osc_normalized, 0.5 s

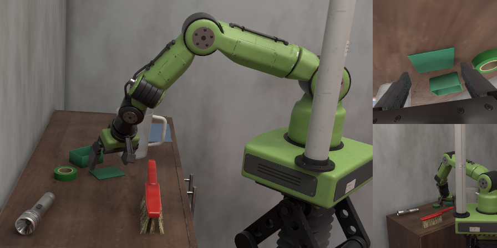R 490 265 40, 51 -14 -85, 26 96 0, 94. Camera -517 1204 602, 59 -75 -30, -76 -64 9

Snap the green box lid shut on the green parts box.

[0.054, -0.014, -0.127, -0.001, 0.011, -0.010, -0.99]
